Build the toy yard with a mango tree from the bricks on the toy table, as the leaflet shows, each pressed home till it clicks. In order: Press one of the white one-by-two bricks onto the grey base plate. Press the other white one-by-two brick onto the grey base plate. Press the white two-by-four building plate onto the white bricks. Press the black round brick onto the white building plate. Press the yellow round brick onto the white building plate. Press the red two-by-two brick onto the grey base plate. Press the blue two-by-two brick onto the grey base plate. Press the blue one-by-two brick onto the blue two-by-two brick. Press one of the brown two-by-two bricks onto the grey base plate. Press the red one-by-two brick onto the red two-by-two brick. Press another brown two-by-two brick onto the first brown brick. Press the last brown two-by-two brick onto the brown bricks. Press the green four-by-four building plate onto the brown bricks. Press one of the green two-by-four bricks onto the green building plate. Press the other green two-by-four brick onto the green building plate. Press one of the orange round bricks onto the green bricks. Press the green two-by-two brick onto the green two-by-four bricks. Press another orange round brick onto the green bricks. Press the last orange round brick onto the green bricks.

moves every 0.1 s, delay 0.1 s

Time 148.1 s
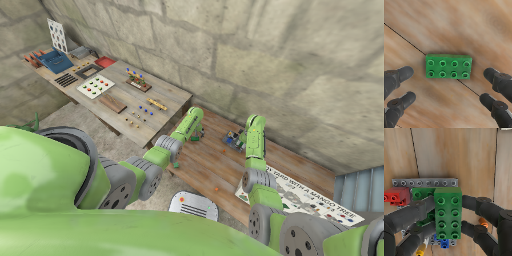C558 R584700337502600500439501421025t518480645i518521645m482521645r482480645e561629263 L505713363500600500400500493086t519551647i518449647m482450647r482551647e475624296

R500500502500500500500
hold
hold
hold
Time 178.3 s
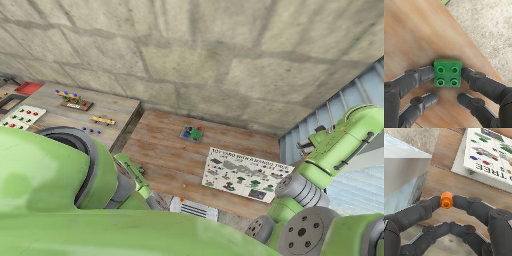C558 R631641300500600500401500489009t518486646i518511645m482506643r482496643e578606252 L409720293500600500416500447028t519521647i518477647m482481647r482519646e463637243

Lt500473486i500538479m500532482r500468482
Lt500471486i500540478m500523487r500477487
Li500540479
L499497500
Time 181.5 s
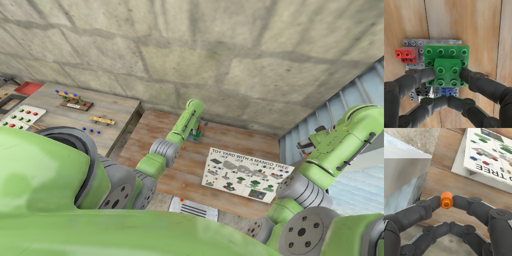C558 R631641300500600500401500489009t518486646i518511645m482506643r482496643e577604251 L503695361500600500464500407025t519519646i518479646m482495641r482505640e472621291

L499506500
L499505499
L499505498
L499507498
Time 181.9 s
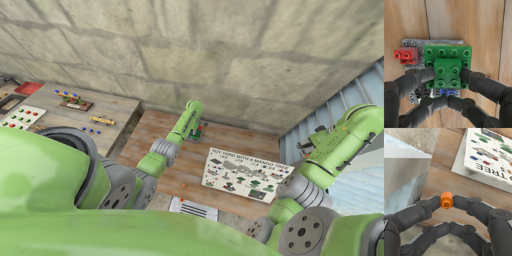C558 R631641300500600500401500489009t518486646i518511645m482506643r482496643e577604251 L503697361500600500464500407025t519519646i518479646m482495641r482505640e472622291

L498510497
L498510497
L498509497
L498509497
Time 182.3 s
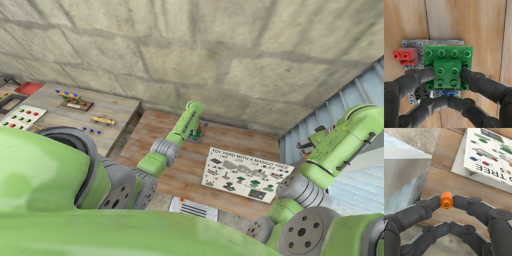C558 R631641300500600500401500489009t518486646i518511645m482506643r482496643e577604251 L503698362500600501464501407024t518519646i518478646m482495641r482505640e472622292

hold
hold
Rt500527485i500464478 L499504498t500485495i500522493m500511495r500489495
L499501499t500499500i500501500m500501500r500499500
L499500499t500501500i500499500m500499500r500501500
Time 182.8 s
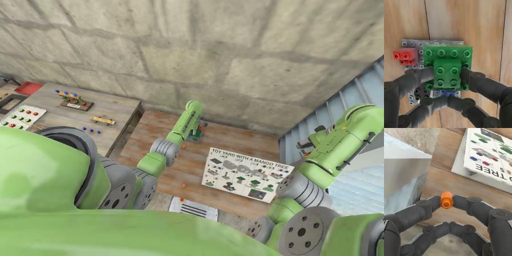C558 R631641300500600500401500489009t518487646i518511646m482506643r482496643e578604251 L503698362501600500464500407025t519520646i518478646m482495641r482505641e472622292

Lt500501500i500499500m500499500r500501500
Lt500501499i500499499m500499499r500501499
Lt500502500i500498500m500498500r500502500
Lt500507500i500494500m500487502r500513502
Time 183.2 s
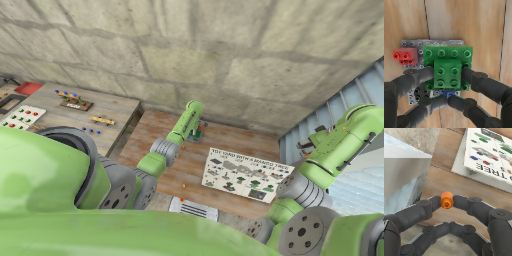C558 R631641300500600500401500489009t518487645i518512646m482506643r482496643e577604251 L503698361500600500464500407030t519522646i518476646m482492641r482507641e472622291

Li500493501m500484504r500516504
Lt500504500i500492500m500485504r500516504
L499497499i500494501m500490503r500510503
L498486499t500499501i500495501m500494502r500506502
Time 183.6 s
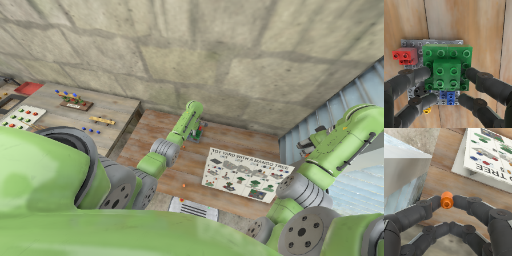C558 R631641300500600500401500489009t518487645i518512646m482506643r482496643e577604251 L503698361500600500464500407043t519528646i518469646m482477645r482523645e472622291

L493477495500501500500i500502500
L476481482500504500500i500505500
L460491470500508500500m500499500
L454503465499511500500r500501500
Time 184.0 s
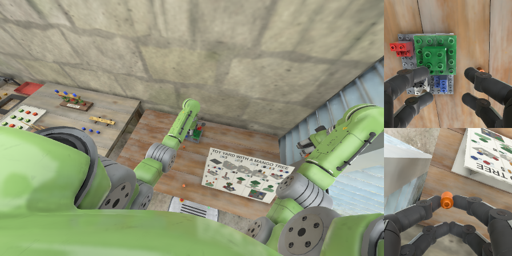C558 R631641300500600500401500489009t518487645i518512646m482506643r482496643e577604250 L496690356500600501460500408041t519527647i518470647m482473647r482527646e468622286

L457514467499512500500
L471533478500511500500i500501500
L485546489500510501500
L494544496499508501500
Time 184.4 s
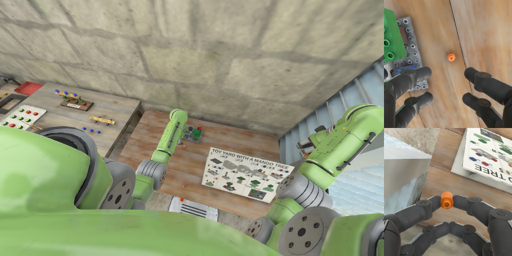C558 R631640300500600500401500489009t518487645i518512646m482506643r482496643e578604251 L482700345500600500445501416039t519527647i518472647m482473646r482528646e461628272

L498534499500505500500
L499522499
L499512499
L499505498
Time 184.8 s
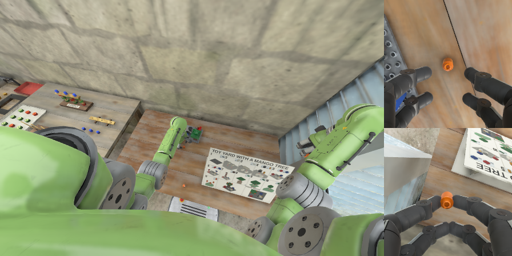C558 R631641300500600500401500489009t518487645i518512646m482506643r482496643e577604250 L481713344500600500440500420039t519527647i518472647m482473646r482528646e460632272

hold
hold
hold
L501508500t500496500i500503500m500503500r500497500
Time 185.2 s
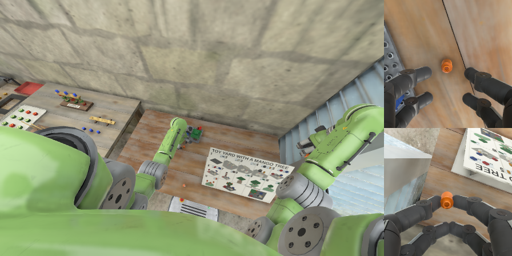C558 R631641300500600500401500489009t518487645i518512646m482506643r482496643e577604251 L481714345500600500440500420039t519527647i518472647m482473646r482528646e460632272

L501516500t500490500i500509500m500509500r500491500
L501514500t500487500i500512500m500512500r500488500
L500507499t500488500i500512500m500512500r500488500
Lt500494500i500505500m500505500r500493500
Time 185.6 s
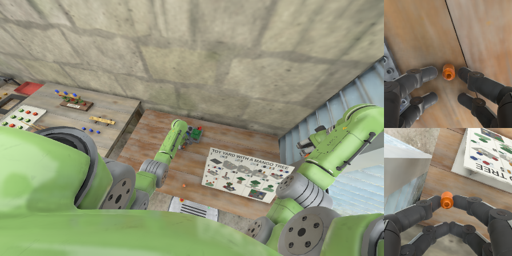C558 R631641300500600500401500489009t518487645i518512646m482506643r482496643e577604251 L481719345500600500440500420024t519519647i518479647m482479647r482521647e461633274

L499500499t500497500i500506500m500505500r500495500
Lt500495498i500507498m500506498r500495498
Lt500487494i500518492m500517493r500484493
Lt500481490i500525487m500523488r500478488
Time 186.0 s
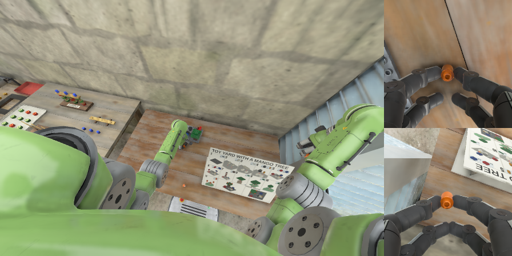C558 R631641300500600500401500489009t518487645i518512646m482506643r482496643e577604251 L481720345500600500440500420012t519513647i518485647m482489646r482512646e461633274

Lt500484492i500521489m500515492r500485492
L500497499t500483492i500524489m500514493r500485493
L500485499t500475487i500535480m500525485r500475485
L500470500500501500500t500473485i500538477m500527482r500472482
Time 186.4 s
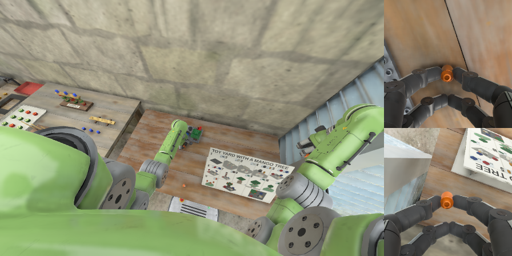C558 R631641300500600500401500489009t518487645i518512646m482506643r482496643e577604251 L481719344500600500440500420009t519511646i518486646m482495643r482506643e461633274

L503456505500504500500m500528482
L509450513499508500500i500538476
L519456527499510500500
L527467540500511500500
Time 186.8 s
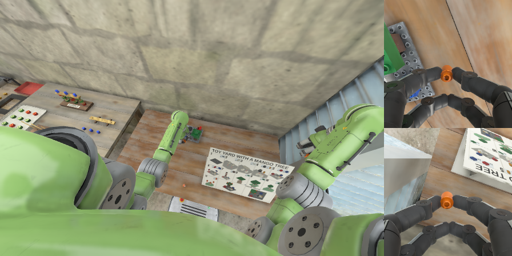C558 R631641300500600500401500489009t518487645i518512646m482506643r482496643e578604251 L484700349500600500434500425009t519510646i518486646m482495643r482505643e461629274

L532474547500511500500t500476487i500536479m500524485r500476485e522481550
L532480545499510500500t500480490i500531484m500519489r500481489
L524492534500507500500t500477488i500534481m500523486r500477486
L515503521501504499500t500475486i500537478m500526484r500474484
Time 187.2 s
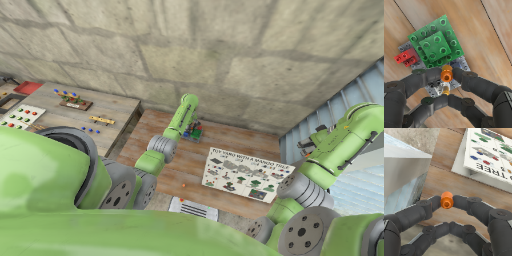C558 R631639300500600500401500489009t518487645i518512646m482506643r482496643e577603250 L498689368500600499423499436009t519511646i518486646m482495643r482505643e470619293

L506510508t500473485i500539476m500528482r500472482
L500510501
L498507498501500500500t500476487i500536479m500524485r500476485
Lt500482491i500528486m500516491r500483491
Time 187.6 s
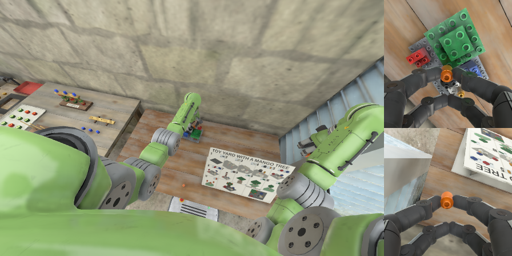C558 R631639300500600500401500489009t518487645i518512646m482506643r482496643e577603250 L501694371500600500422500438009t519510646i518486646m482495643r482505643e473617300

Lt500488495i500520492m500509496r500491496
hold
hold
L500502498
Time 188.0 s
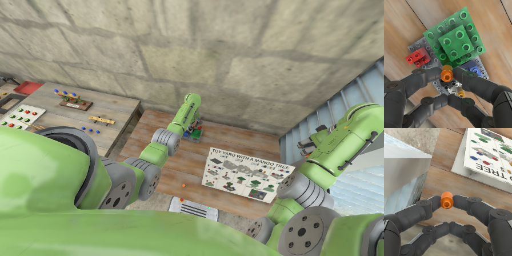C558 R631639300500600500401500489009t518487645i518512646m482506643r482496643e577603250 L501694371500600500422500438010t519511647i518485647m482494643r482506643e473617300

L500504496
hold
hold
hold
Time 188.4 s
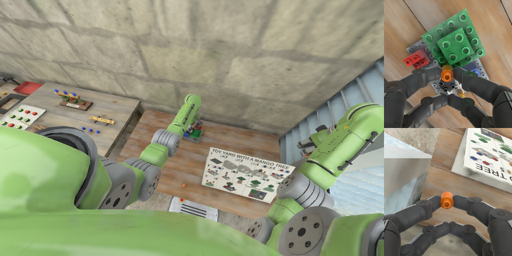C558 R631639300500600500401500489009t518487645i518512646m482506643r482496643e577603251 L501695371500600500422500438010t519511647i518486647m482494643r482506643e473618300

L499500499
hold
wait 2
L498499498
hold
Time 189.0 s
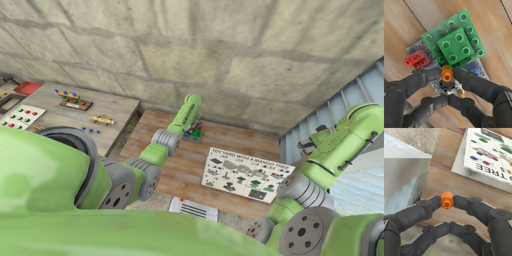C558 R631639300500600500401500489009t518487645i518512646m482506643r482496643e577603251 L501695371500600500422500438010t519511647i518486647m482494643r482506643e473618300

L499499499
hold
hold
L499500499
L499501499
